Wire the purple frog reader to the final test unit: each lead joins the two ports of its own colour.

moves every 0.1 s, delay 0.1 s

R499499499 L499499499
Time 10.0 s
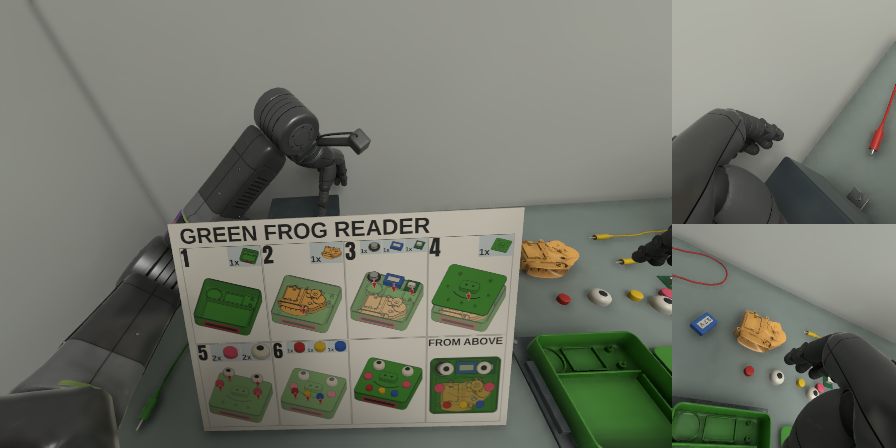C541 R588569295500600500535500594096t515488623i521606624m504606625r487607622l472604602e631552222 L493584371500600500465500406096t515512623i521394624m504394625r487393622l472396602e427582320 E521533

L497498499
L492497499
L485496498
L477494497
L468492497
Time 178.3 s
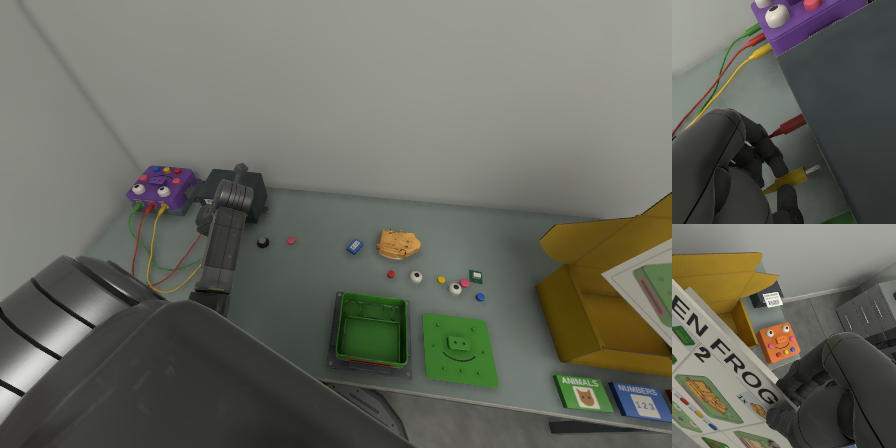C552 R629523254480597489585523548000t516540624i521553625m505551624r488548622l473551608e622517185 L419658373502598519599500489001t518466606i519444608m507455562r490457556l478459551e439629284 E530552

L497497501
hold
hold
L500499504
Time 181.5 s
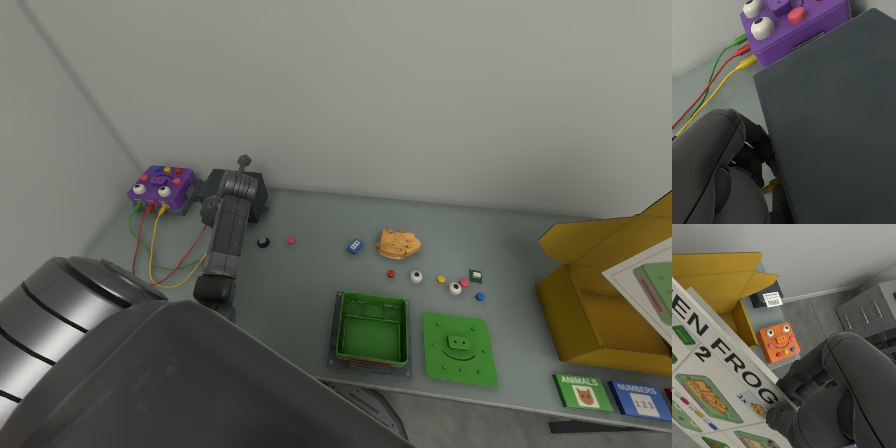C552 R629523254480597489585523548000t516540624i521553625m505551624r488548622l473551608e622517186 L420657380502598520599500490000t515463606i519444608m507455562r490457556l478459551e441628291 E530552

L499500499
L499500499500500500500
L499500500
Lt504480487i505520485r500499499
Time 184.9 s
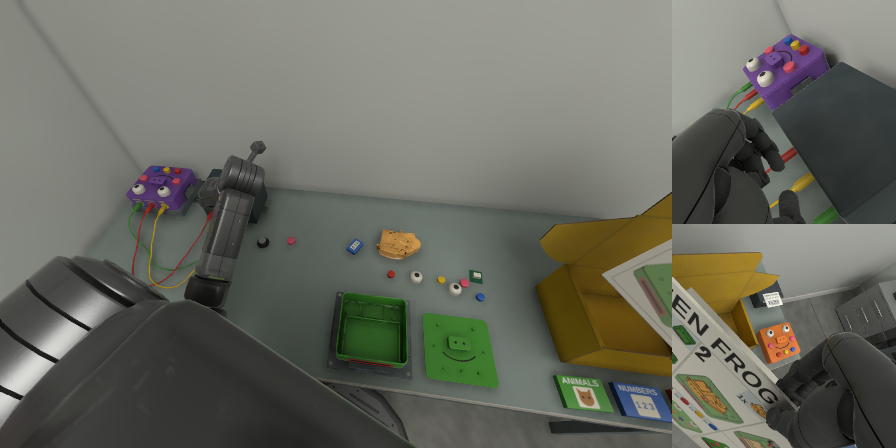C552 R629523254480597489585523548000t516541624i521553625m505551624r488548622l473551608e622517185 L429636377494598521593513466009t518470607i518436608m507457574r490459565l479461560e436627290 E530552

L555465497504529514500
L558469497505530514500
L561472497507530513500e497496508
L561473497508529512500e497495510
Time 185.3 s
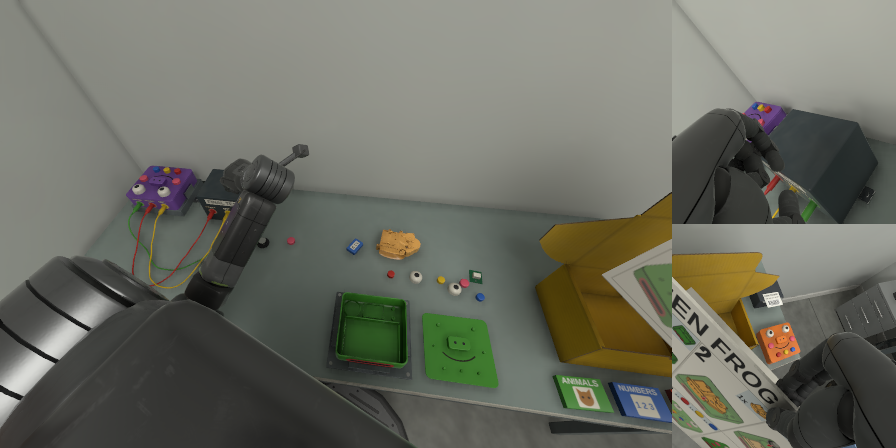C552 R629523254480597489585523548000t516541624i521553625m505551624r488548622l473551608e622518185 L449622376485594530570531435009t518470607i518436608m507457574r490460566l479461560e433626292 E530552

L559472497510529511500e498495512
L553472497510527510500e500495512
L544474498509523508500e499495512
L534477499507519505500
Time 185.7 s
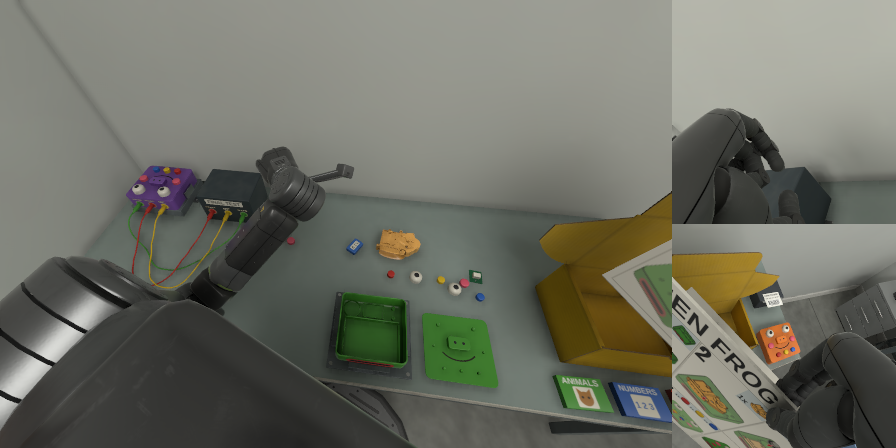C552 R629523254480597489585523548000t516541624i521553625m505551624r488548622l473551608e621518185 L472610375484587547535549420009t518470607i518436608m507457574r490460566l479461560e432624296 E530552

L523484499505513503500
L514489500503509502500
L506495500
L501498501
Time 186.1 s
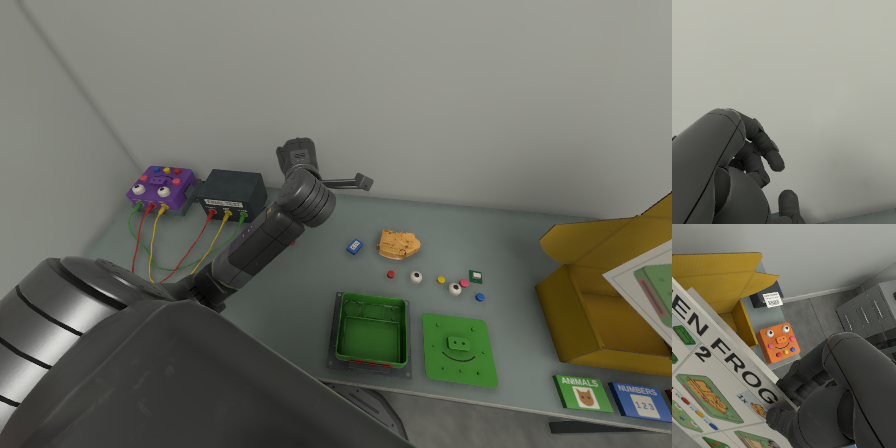C552 R629523254480597489585523548000t516541624i521553625m505551624r488548622l473551608e621518185 L483604375489583555517556419009t518470607i518436608m507457574r490460566l479461560e433622300 E530552

hold
L499500501
hold
hold
hold
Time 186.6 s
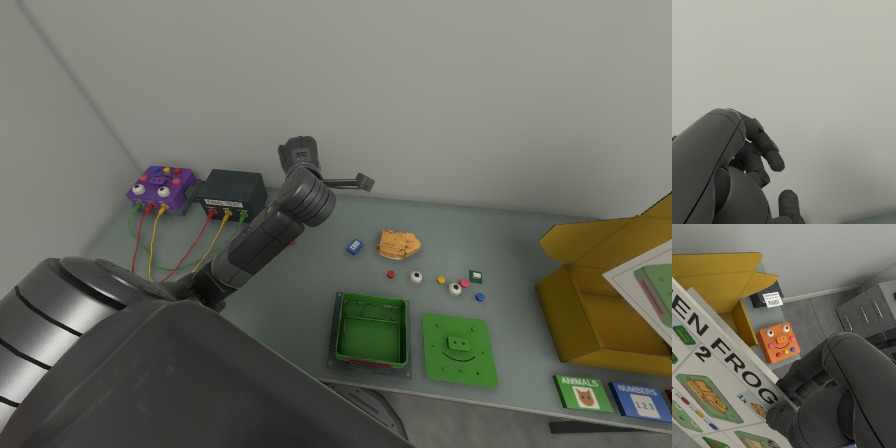C552 R629523254480597489585523548000t516541624i521553625m505551624r488548622l473551608e621518185 L484603375490582556514557419009t518470607i518436608m507457574r490460566l479461560e433622300 E530552

hold
L498500501
hold
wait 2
B498501500
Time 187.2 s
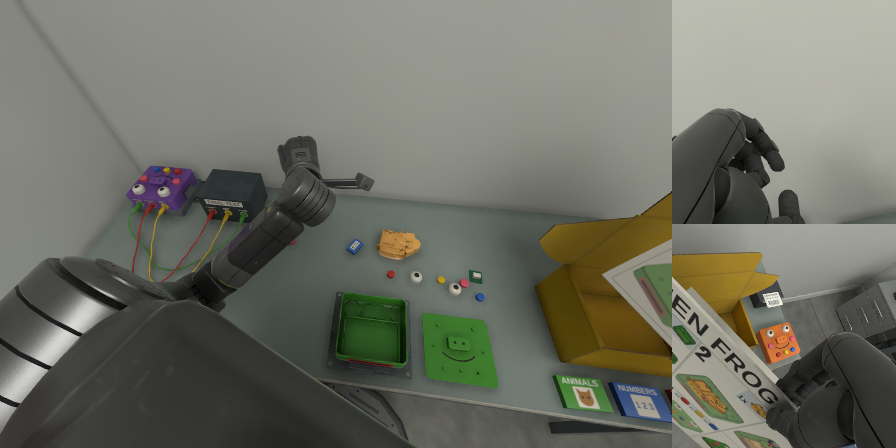C552 R629523254480597489585523548000t516541624i521553625m505551624r488548622l473551608e621518185 L484603375490582556514557419009t518470607i518436608m507457574r490460566l479461560e433622300 E530552

B489504500
B474510500
B461515500
L493497495501500499500 B452519500
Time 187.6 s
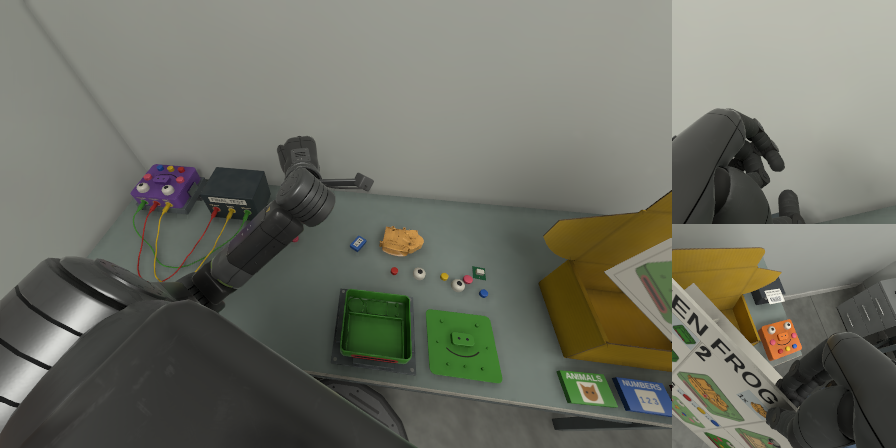C552 R628524253480597488584524548000t516540624i521553625m505551624r488548622l473551608e620517184 L482604374489582556514557419009t518470607i518436608m507457574r490460566l479461560e431622299 E530552

B448520500
B452518500
B461515500
B475510500
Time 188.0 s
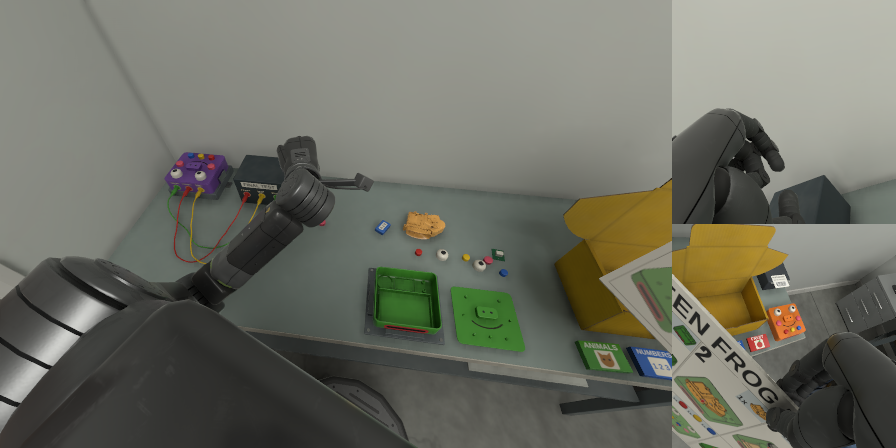C552 R629522253481598489585522549000t516541624i521553625m505551624r488548622l473551608e623518186 L484603375490582557515557419009t518470607i518436608m507457574r490460566l479461560e434622301 E530552

B489504500
B499501506
B501502516
B500504530
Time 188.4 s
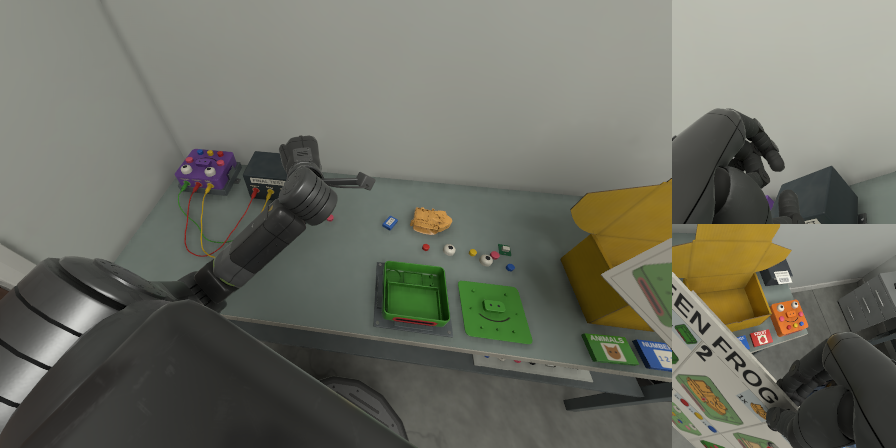C552 R630523255480597489585522548000t516541624i521553625m505551624r488548622l473551608e623517186 L485603376490582556515557419009t518470607i518436608m507457574r490460566l479461560e434622301 E530552

B498506541
B497508552
B496510560
B496511569
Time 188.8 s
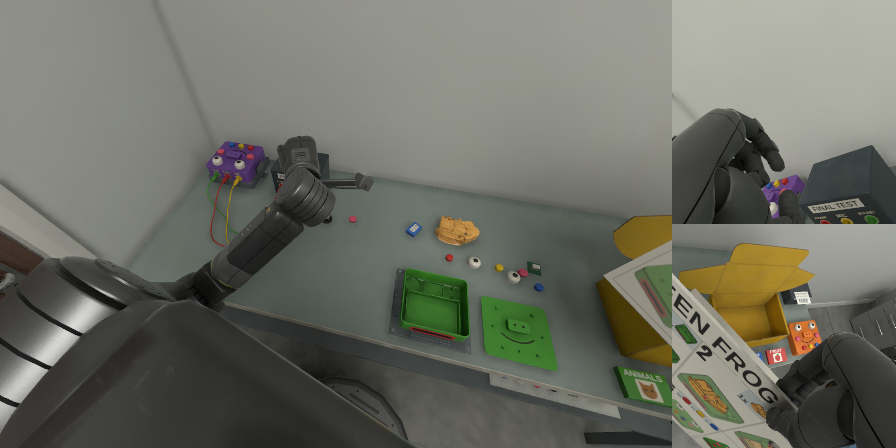C552 R629523254481597489585522548000t516541624i521553625m505551624r488548622l473551608e621517182 L483603375490582556515557419009t518470607i518436608m507457574r490460566l479461560e434622302 E530552

B496511574
B496512580
B497512580
B497512581
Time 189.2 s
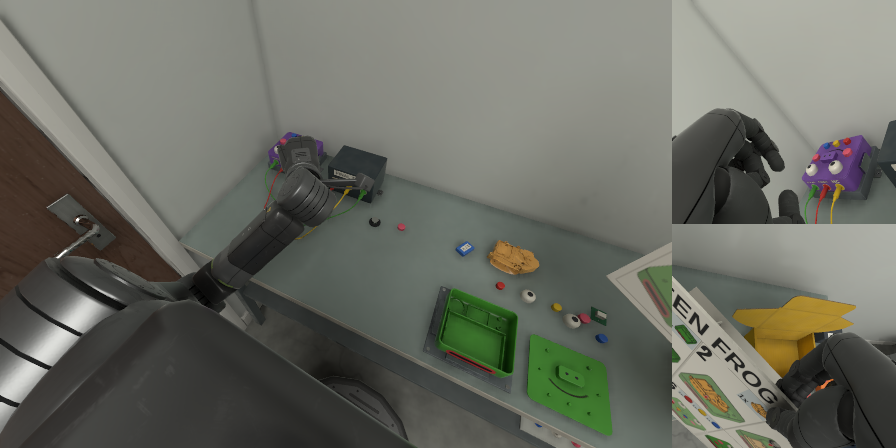C552 R629523254480597489585523548000t516541624i521553625m505551624r488548622l473551608e620518181 L484603375490582556515557419009t518470607i518436608m507457574r490460566l479461560e435622302 E530552

B496512578
B496512575
B496511569
B497509561
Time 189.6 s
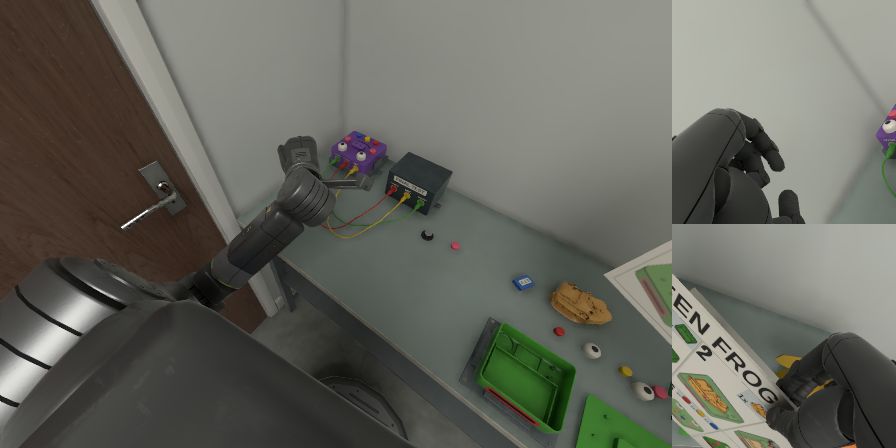C552 R629523254480597489585523548000t516541624i521553625m505551624r488548622l473551608e621518181 L484603375490582556515557419009t518470607i518436608m507457574r490460566l479461560e435622301 E530552

B498507552
B498506541
B499505531
B499503518
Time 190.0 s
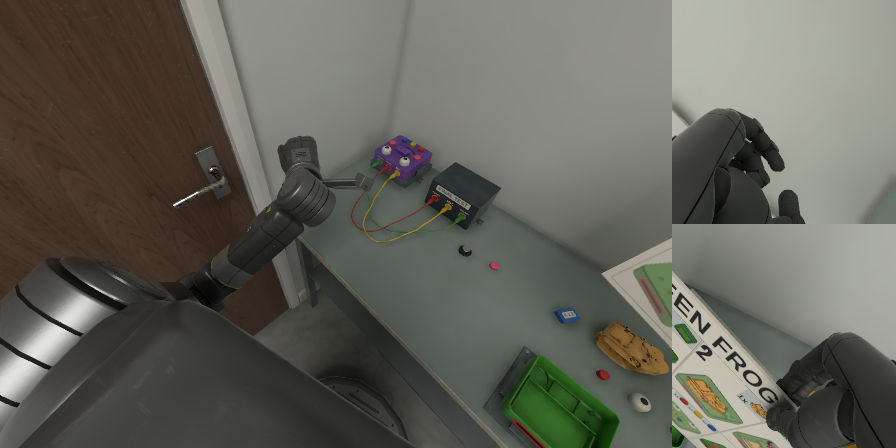C552 R629523254480597489585523548000t516541624i521553625m505551624r488548622l473551608e621518183 L484603375490582556515557419009t518470607i518436608m507457574r490460566l479461560e434622300 E530552

hold
hold
hold
hold
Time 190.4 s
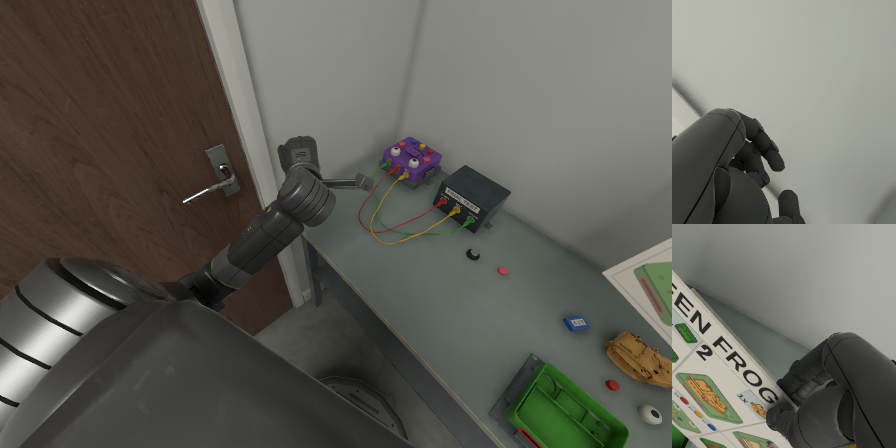C552 R629523254480597489585523548000t516541624i521553625m505551624r488548622l473551608e622518185 L484603375490582556515557419009t518470607i518436608m507457574r490460566l479461560e433622300 E530552

hold
hold
E496500
E476497
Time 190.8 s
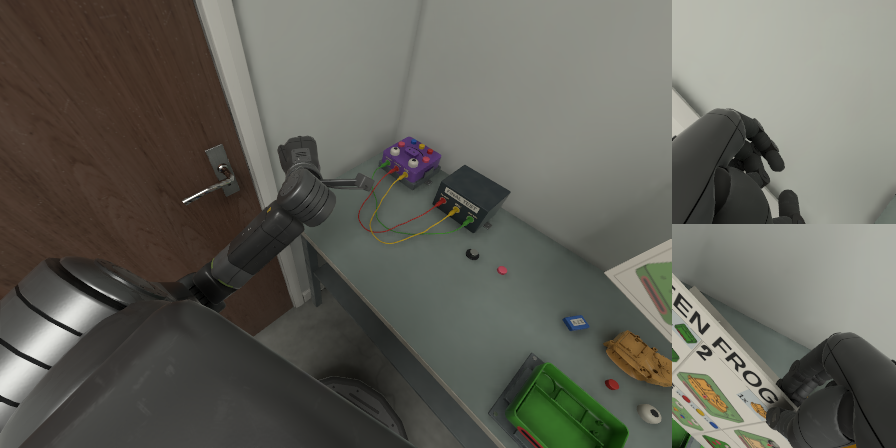C552 R629523254480597489585523548000t516541624i521553625m505551624r488548622l473551608e621518185 L484603375490582556515557419009t518470607i518436608m507457574r490460566l479461560e433622300 E530552

E447493
E421489
E413488
E427490
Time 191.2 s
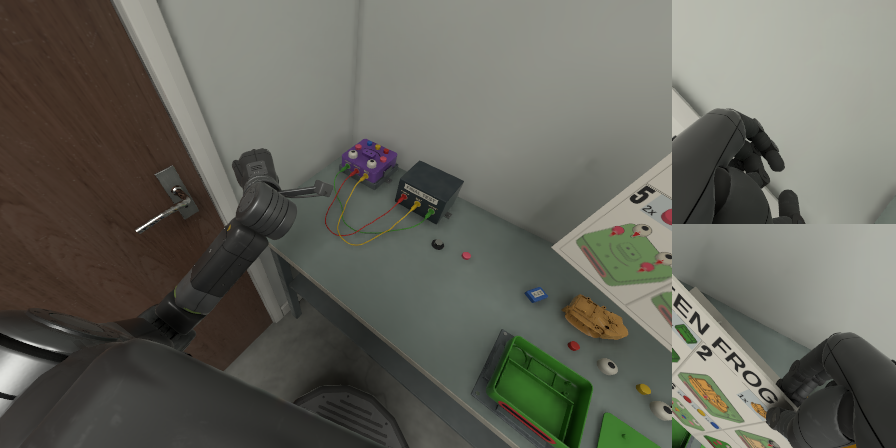C550 R622524280483597485572523565000t516541624i521553625m505551624r488548622l473551608e629518211 L454603368478582553531557424009t518470607i518436608m507457574r490460566l479461560e420623284 E518550

hold
hold
hold
hold
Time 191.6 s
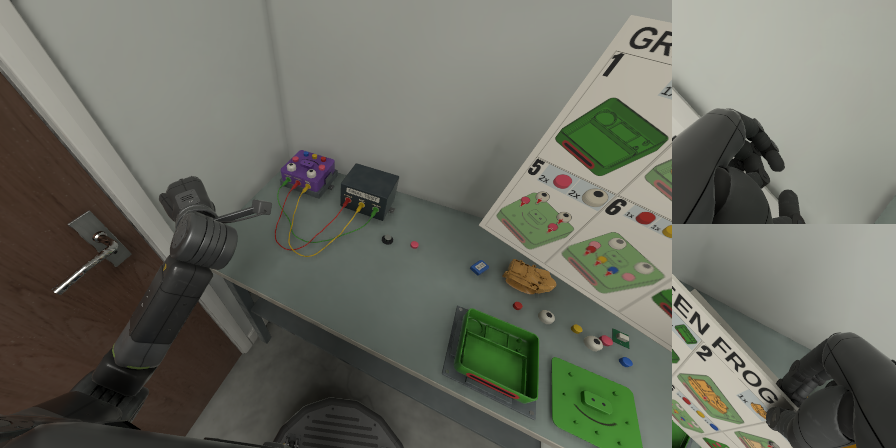C549 R610524303487597482558523578000t516541624i521553625m505551624r488548622l473551608e631519237 L428604355468582547546557432009t518470607i518436608m507457574r490460566l479461560e411623266 E506549

hold
hold
hold
R494500502
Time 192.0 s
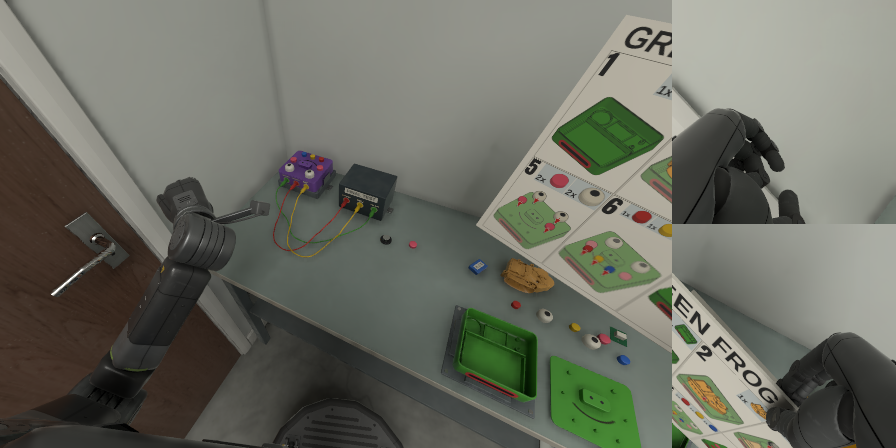C549 R609524304487597482558523579000t516541624i521553625m505551624r488548622l473551608e631519238 L427604355468582547546557432009t518470607i518436608m507457574r490460566l479461560e411623266 E506549

R487502504500499500500
R477504508500497500500
R468507512500496500500
R458510517500495500500
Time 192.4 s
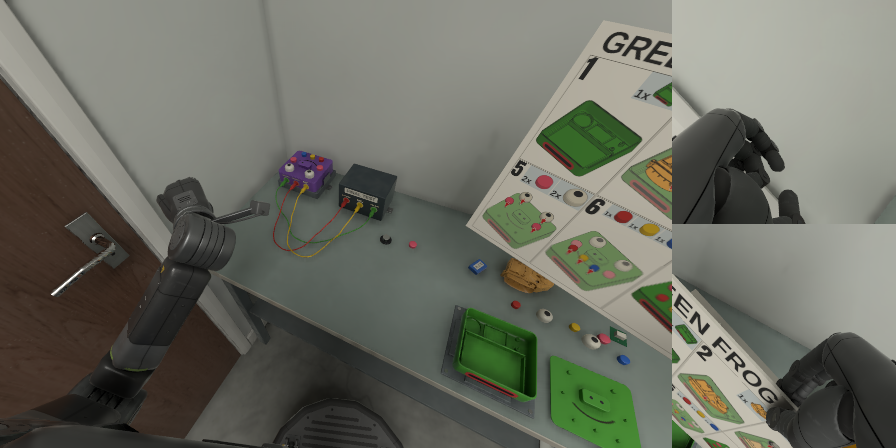C549 R604526305487597481556523580000t516541624i521553625m505551624r488548622l473551608e630518239 L427604355468582547546557432009t518470607i518436608m507457574r490460566l479461560e411623266 E506549

R450513519500494500500e489483517
R445514521500494500500e485479520
R441516522500493500500e482477524
R440516523500493500500e479478528
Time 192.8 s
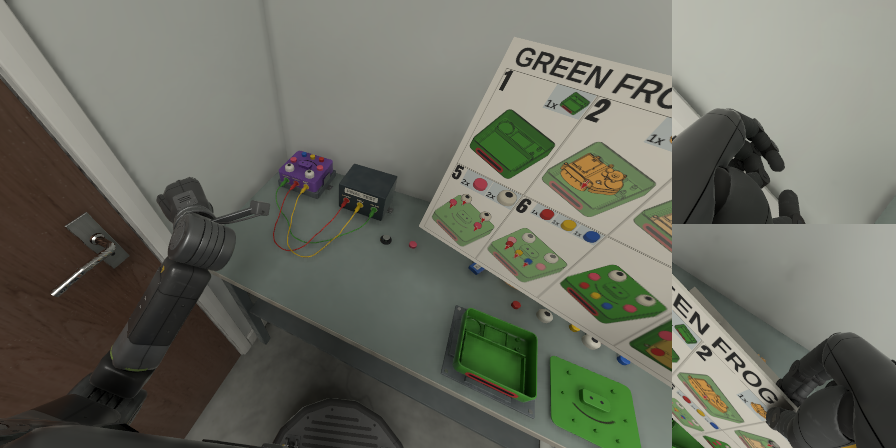C549 R586531313489597480550522584000t516541624i521553625m505551624r488548622l473551608e626512245 L427604355468582547546557432009t518470607i518436608m507457574r490460566l479461560e411623266 E506549

R440517523500493501500e476479531
R442518522500493501500e474482532
R443520522500493501500e472484534
R444522521501493500500e470487535
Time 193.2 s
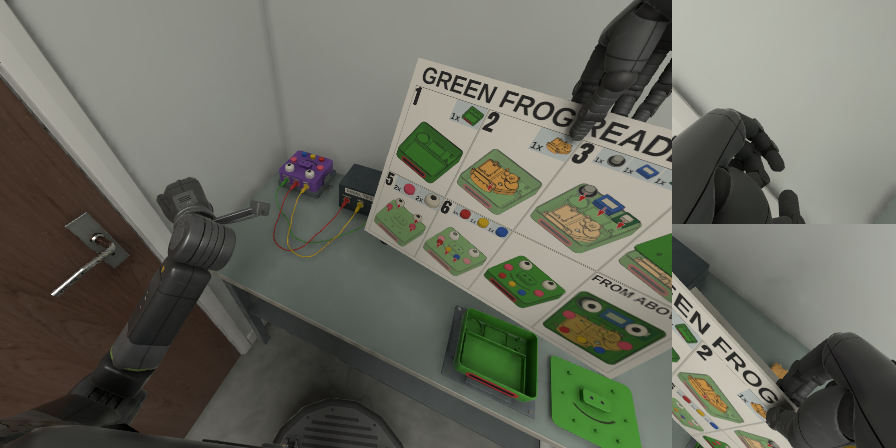C549 R563539321491597479541523588000t516541624i521553625m505551624r488548622l473551608e617503257 L427604355468582547546557432009t518470607i518436608m507457574r490460566l479461560e412623266 E506549

R444525521501493500500e468489536
R445527520501493500500e467492536
R446528521500493501500e465496537
R447529521500493501500e463499537
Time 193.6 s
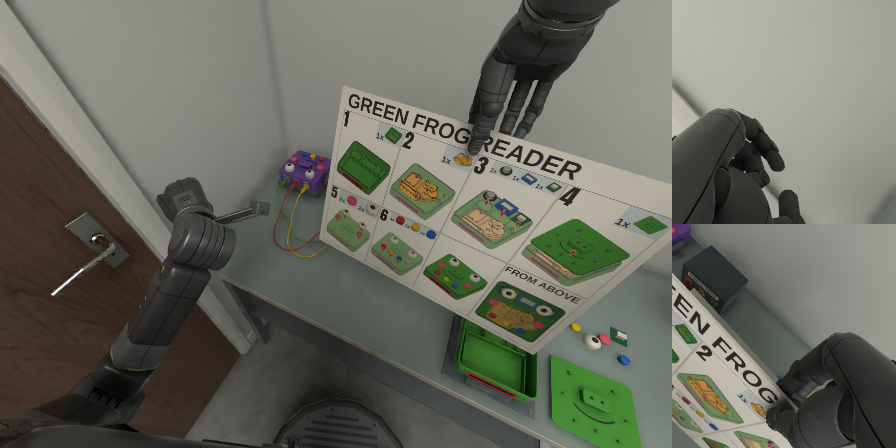C549 R542549329493597478533523592000t516541624i521553625m505551624r488548622l473551608e605499271 L427604355468582547546557432009t518470607i518436608m507457574r490460566l479461560e412623266 E506549

R448530521500493501500e461503536
R449530520501493500500e459505535
R451530519501494500500e459509533
R456530519501495500500e462511529
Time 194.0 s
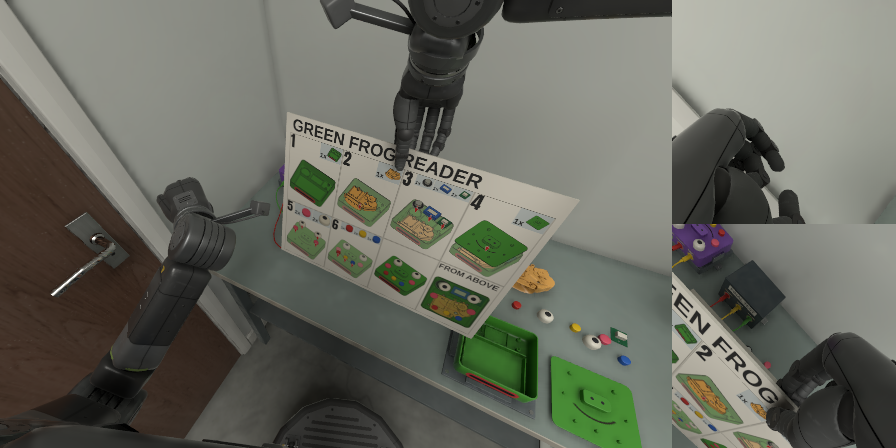C549 R522562337495597477524523594000t516541624i521553625m505551624r488548622l473551608e590499285 L428604355468582547546557432009t518470607i518436608m507457574r490460566l479461560e412623265 E506549

R465530518501495501500e468514525
R476532517501496501500
R486533515
R496533513500499500500
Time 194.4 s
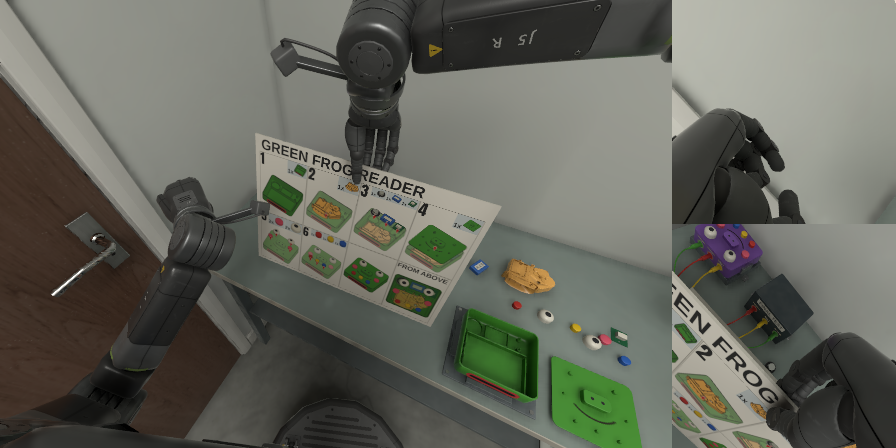C549 R509574344496597477518523596000t516541624i521553625m505551624r488548622l473551608e578505295 L428604355468582547546557432009t518470607i518436608m507457574r490460566l479461560e412623265 E506549

R502531511
R505527508
R505522506
R504515504
